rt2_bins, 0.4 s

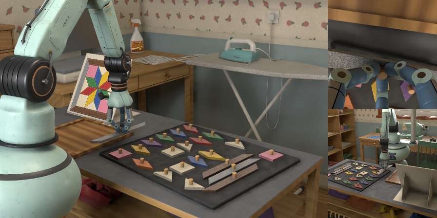R 425 112 859, 1 0 -100, 93 -37 1, 8, tips 0 -12 146, 10 6 146, -10 6 146. Base. Camera -631 -1018 1413, 72 63 -30, 65 -76 -2

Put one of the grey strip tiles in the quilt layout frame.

0 117 218 126 128 128 131 255 128 128 128 128 128 128 128 128 128 128 128 128
